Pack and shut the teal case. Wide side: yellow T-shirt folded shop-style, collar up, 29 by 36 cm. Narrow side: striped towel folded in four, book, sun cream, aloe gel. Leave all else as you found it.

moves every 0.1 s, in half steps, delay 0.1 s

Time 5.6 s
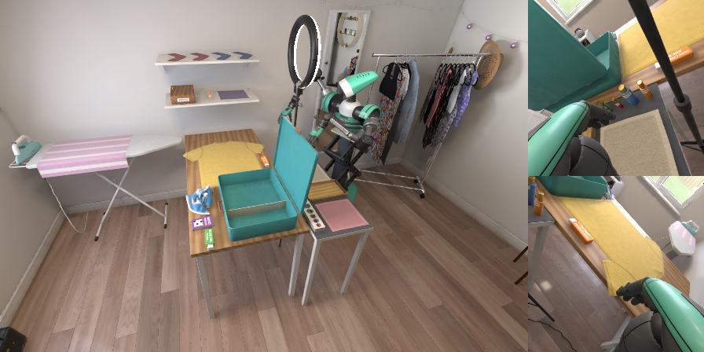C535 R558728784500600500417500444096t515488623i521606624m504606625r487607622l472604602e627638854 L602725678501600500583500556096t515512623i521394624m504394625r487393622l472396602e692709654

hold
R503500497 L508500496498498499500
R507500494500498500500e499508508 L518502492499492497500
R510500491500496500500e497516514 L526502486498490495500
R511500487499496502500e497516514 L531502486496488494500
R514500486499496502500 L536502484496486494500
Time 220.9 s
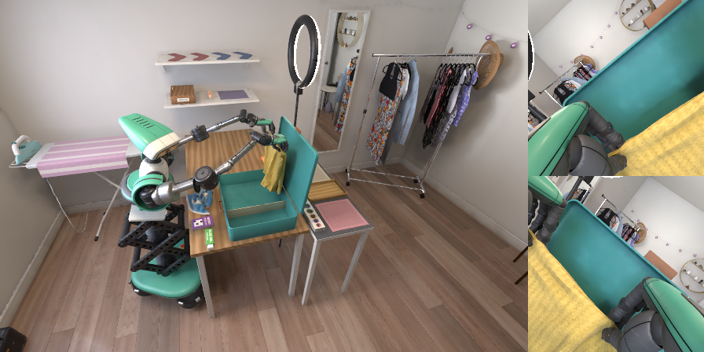C535 R532677564534590527571457556001t518534624i522550626m505549626r488547622l472549609e437678492 L520677613542590510412543478003t512468624i522451625m505450627r487451622l472451610e403680618

R504534501501500498500 L504534501
R499534497 L497534501
R494536498 L494536498
R491536497 L493538497
R489536496 L489536496
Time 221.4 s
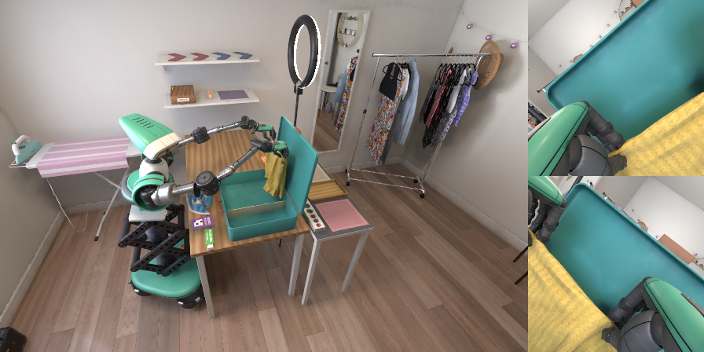C535 R533687565535590527570456556001t518534624i522550626m505549626r488547622l472549609e439683487 L521687613543590511413544478003t512468624i522451625m505450627r487451622l472451610e402685623

R489534496 L486534497
R484532496 L484530496
R481528493 L481530495
R476526491 L477528493
R471528491 L473526492
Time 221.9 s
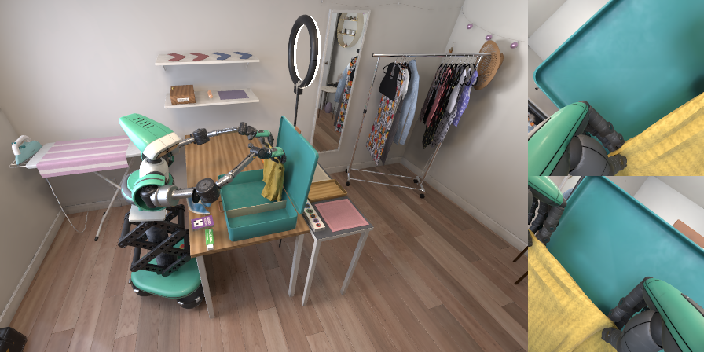C535 R530696564535590527570456556001t518534624i522550626m505549626r488547622l472549609e439687478 L517696612543590511413544478003t512468624i522451625m505450627r487451622l472451610e399691630

R471526491 L469526491
R471524491 L469526493e481508527
R470526493 L472526494
R471526491 L472524494
R473528492 L473528492
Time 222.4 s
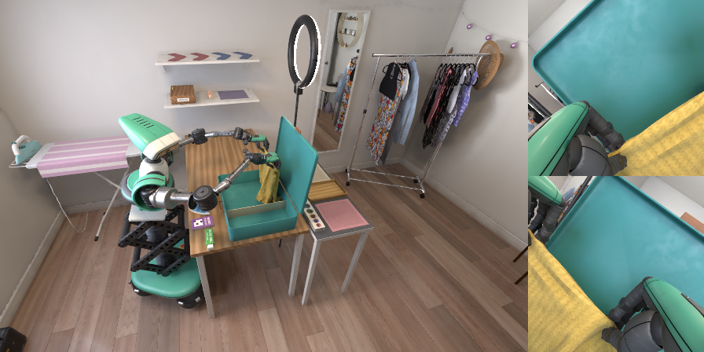C535 R522704562535590527570456556001t518534624i522550626m505549626r488547622l472549609e438690468 L510704610543590511413544478003t512468624i522451625m505450627r487451622l472451610e394694638

R475526493499500502500e494502476 L473526492
R473526492 L473526492
R473524492 L473526492
R473526492 L473524492
R473526492 L473526492
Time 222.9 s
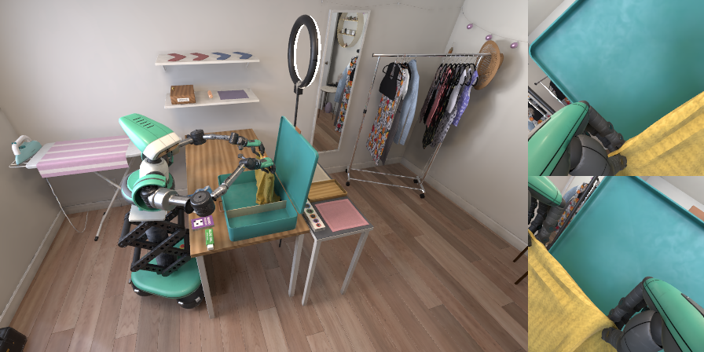C535 R515712559534590527571456556001t518534624i522550626m505549626r488547622l472549609e436692461 L503711608543590511413544478003t512468624i522451625m505450627r487451622l472451610e390699643

R474526490499500502500 L473526492499500502500
R473526492 L473526492e487504512
R473524492 L473526492
R473522492 L473524492499500502500
R477520493499500502500 L477520493
